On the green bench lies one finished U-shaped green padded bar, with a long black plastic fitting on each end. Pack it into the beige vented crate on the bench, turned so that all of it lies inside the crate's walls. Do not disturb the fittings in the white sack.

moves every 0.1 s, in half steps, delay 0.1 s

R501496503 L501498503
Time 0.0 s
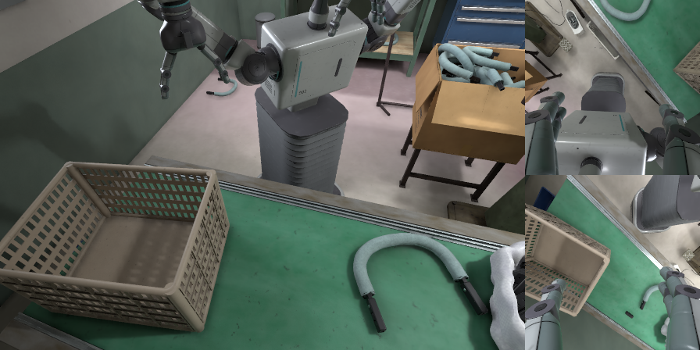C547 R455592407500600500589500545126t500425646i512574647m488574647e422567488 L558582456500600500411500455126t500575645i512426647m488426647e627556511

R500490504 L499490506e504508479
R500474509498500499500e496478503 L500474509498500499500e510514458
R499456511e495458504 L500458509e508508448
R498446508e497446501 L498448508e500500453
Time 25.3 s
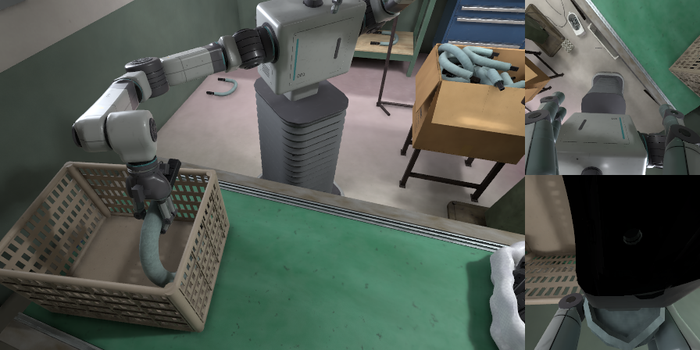C547 R433646341496595470599500488000t500503639i512502643m488502644e410607448 L558568456500600500411500455126t500575645i512426647m488426647e629553501

R500548504
R501540503
R503528504
R502522505
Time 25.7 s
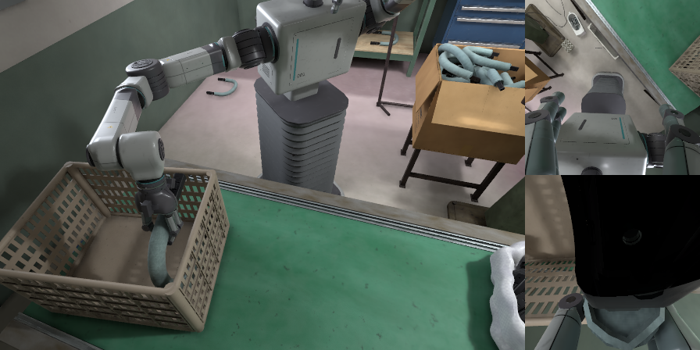C547 R433658341496595470599500488000t500503639i512502643m488502644e409609449 L558568456500600500411500455126t500575645i512426647m488426647e629553501

R500512504
R501506503
R501500503
hold
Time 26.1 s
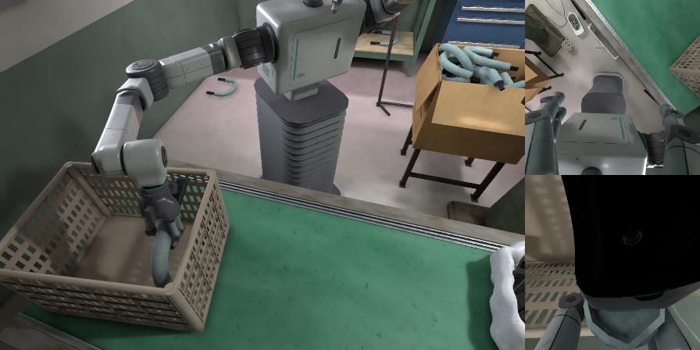C547 R433662341496595470599500488000t500503639i512502643m488502644e409610449 L558568456500600500411500455126t500575645i512426647m488426647e629553501

hold
R495494506
R486494506
R470494510
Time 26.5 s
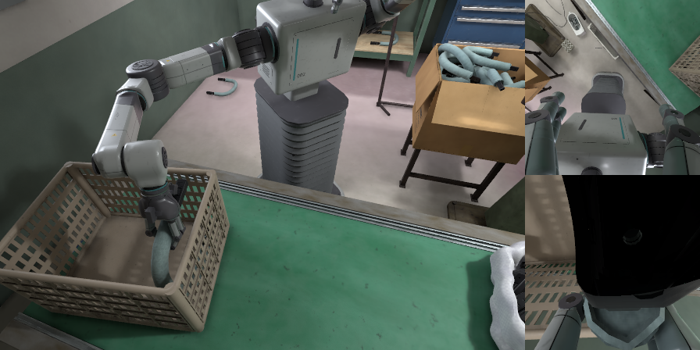C547 R432662341496595470599500488000t500503639i512502643m488502644e408610450 L558568456500600500411500455126t500575645i512426647m488426647e629553501

R458496512499502502500
R442498517500502504500
R432502524500502504500
R425506529501502507500e490522524
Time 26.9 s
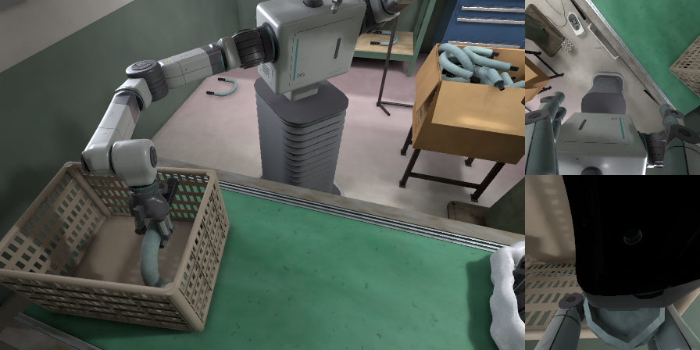C547 R424663343495595470599501487000t500503639i512502643m488502644e406612453 L558568456500600500411500455126t500575645i512426647m488426647e629553501

R426510530503502508500e492524521
R429516533506504510500
R431522534506504510500
R431532534507504513500i500482490m500482490
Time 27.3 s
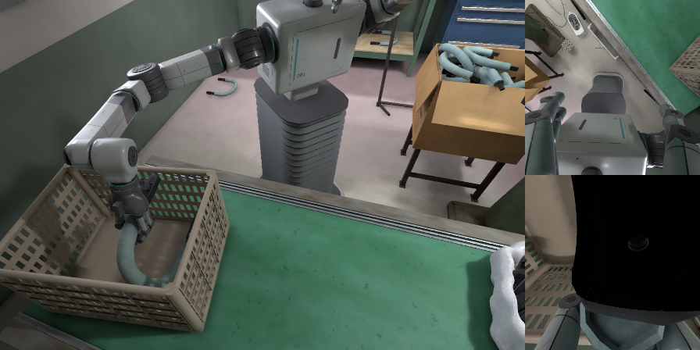C547 R408665349490595472599506486000t500503639i512502643m488502644e404617458 L558568456500600500411500455126t500575645i512426647m488426647e629553501

R432538533507504513500
R434542532510504512500
R437542531510502512500t500518488
R439546532510502512500
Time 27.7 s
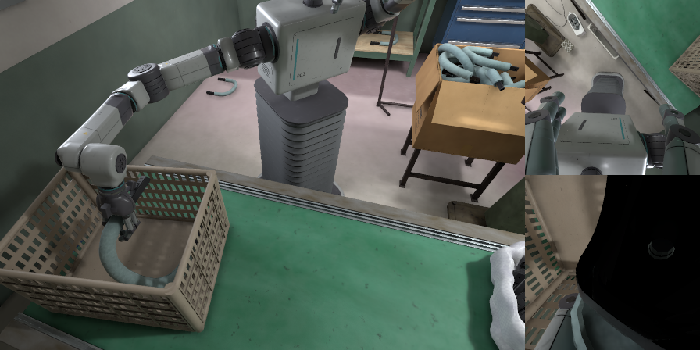C547 R394672355483596479598514485000t500503639i512502644m488502644e402619461 L558568456500600500411500455126t500575645i512426647m488426647e629553500

R443548529511502510500t500516489i500484491m500483491e503506495
R445550524512502508500t500511493i500488494m500488494
R448554518511502505500t500505497i500493497m500492497
R467538512507502504500t500499500i500497499m500497499
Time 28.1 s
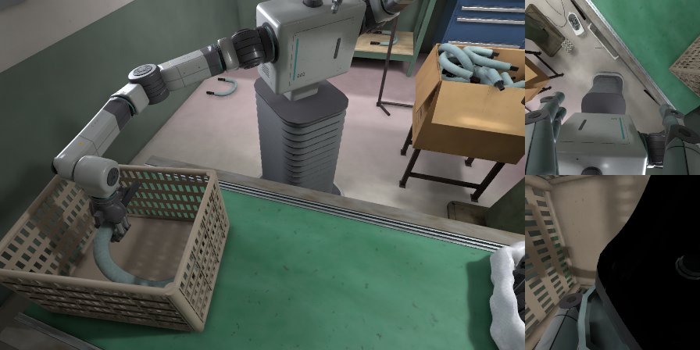C547 R381683361477597488597521485000t500503640i512502644m488502644e403620461 L558568456500600500411500455126t500575645i512426647m488426647e629553501

Rt500494502i500502501m500502501
Rt500506496i500492496m500492496
R503494504500500500500t500518488i500483490m500482490
R498498504t500520486i500480488m500480488
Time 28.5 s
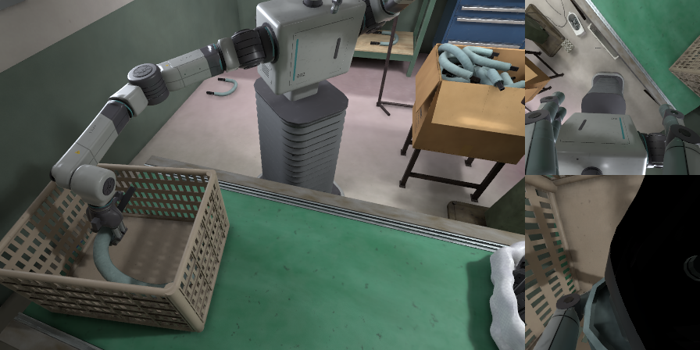C547 R376689362476597491596523486000t500501640i512503645m488503645e403618460 L558568456500600500411500455126t500575645i512426647m488426647e629553501

R493504505t500518488i500483490m500483489
R484516505t500512493i500488494m500488493
R475530505501500503500t500515491i500485492m500485492
R468540506504502502500t500518488i500483490m500483490
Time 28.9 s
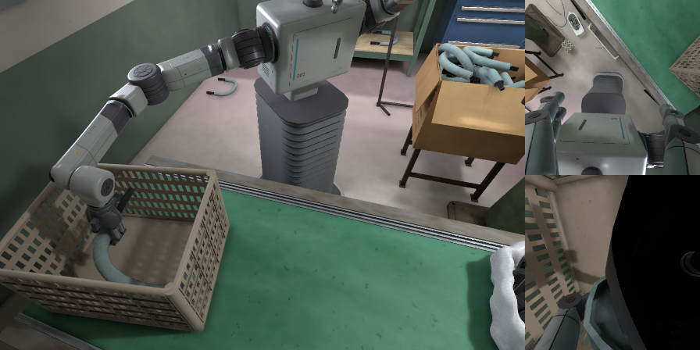C547 R375691362476597492596522486000t500503640i512501644m488501644e404618459 L558568456500600500411500455126t500575645i512426647m488426647e629553501

R465546507504502502500t500519487i500481489m500482489
R466548505503502504500
R467552508503502504500
R470548507503502504500e532500451
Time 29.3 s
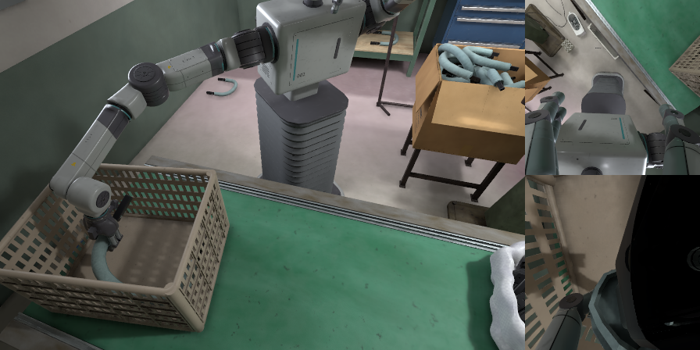C547 R368701363476597494596523487000t500503640i512501644m488501644e407615453 L558568456500600500411500455126t500575645i512426647m488426647e629553501

R474546507504500502500t500517488i500483490m500483490e529522461 Le494502495
R478544507t500512492i500487493m500487493e527536464
R480546508502500501500t500507496i500491496m500491496e530540468
R484548510t500508495m500490495e529546470
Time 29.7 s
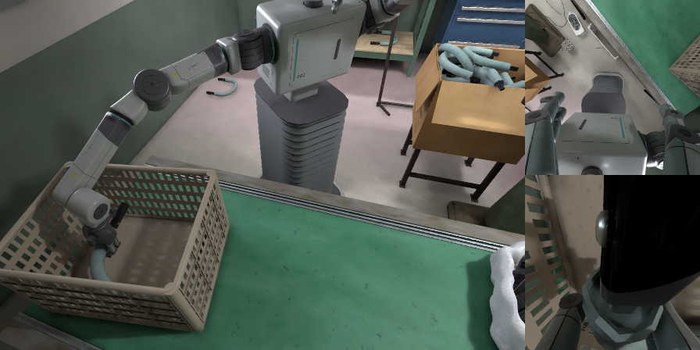C547 R362710363474597496596525486000t500503640i512501644m488501644e412617445 L558568456500600500411500455126t500575645i512426647m488426647e629554500

R488536510502500501500t500512493i500488493m500488493e524540479
R493518505t500515491i500485492m500485492
R497506505501500503500t500517489i500483490m500483490
R500500504t500519486i500481488m500481488
